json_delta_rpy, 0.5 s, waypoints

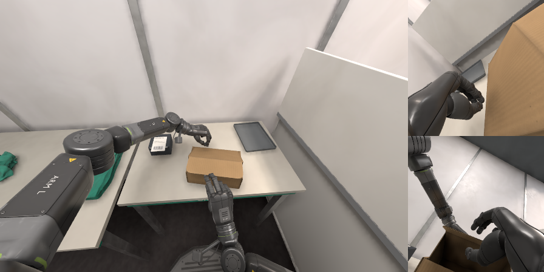R 332 -42 173, 95 23 -22, 24 -5 97, 37, tips 15 21 125, 24 72 125, 6 73 126, -10 40 66, -22 39 59. L 578 -56 127, 4 -31 -95, -13 94 -31, 0, tips 15 -42 124, 24 -50 125, 6 -50 125, -10 -41 61, -22 -40 55. Base. Camera 80 -7 644, 73 -6 -68, -8 -100 0

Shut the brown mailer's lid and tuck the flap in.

{"right": {"position": {"x": 29.6, "y": -7.6, "z": 9.6}, "rotation": {"roll": -0.1, "pitch": 0.1, "yaw": 0.0}, "grip": 0.31, "thumb": {"thumb_x": 0.1, "thumb_y": 4.4, "thumb_z": -0.1}, "index": {"index_x": -1.0, "index_y": -3.0, "index_z": 0.0}, "middle": {"middle_x": 0.0, "middle_y": -3.0, "middle_z": -1.0}, "ring": {"ring_x": 0.0, "ring_y": 0.1, "ring_z": 0.0}, "little": {"little_x": 0.7, "little_y": 0.0, "little_z": 0.6}}, "left": {"position": {"x": -0.5, "y": 0.1, "z": 0.2}, "rotation": {"roll": -0.2, "pitch": 0.1, "yaw": 0.1}, "thumb": {"thumb_x": 0.5, "thumb_y": -4.0, "thumb_z": -0.9}, "index": {"index_x": -0.6, "index_y": 1.7, "index_z": -0.7}, "middle": {"middle_x": -0.3, "middle_y": 2.5, "middle_z": -1.0}, "ring": {"ring_x": -0.2, "ring_y": 0.4, "ring_z": 0.3}, "little": {"little_x": 0.3, "little_y": 0.0, "little_z": 0.0}}, "base": {"forward": -0.6, "left": 0.2, "turn_left": 0.0}}
